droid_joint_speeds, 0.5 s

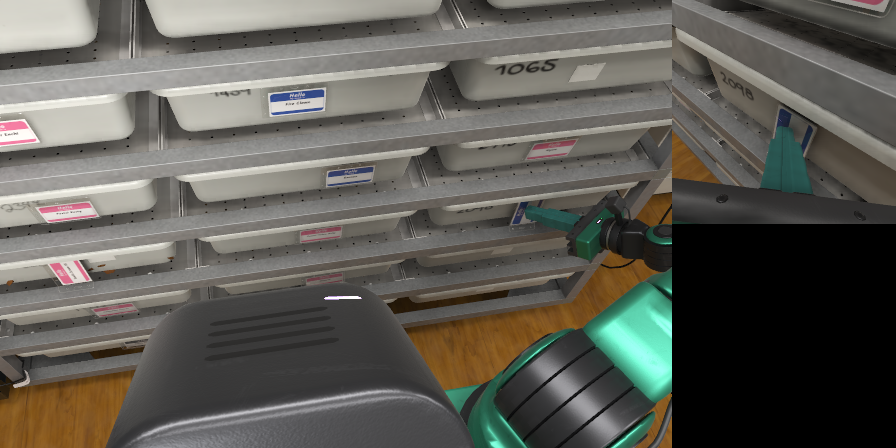R joints 67 73 7 105 -55 9 87, 760 -337 55, 73 49 -48, 56 -83 0, 0. Camera 104 233 1054, 57 -12 -81, -18 -98 3

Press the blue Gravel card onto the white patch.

[0.03, 0.00, -0.02, 0.03, -0.02, 0.01, -0.04, 1.00]
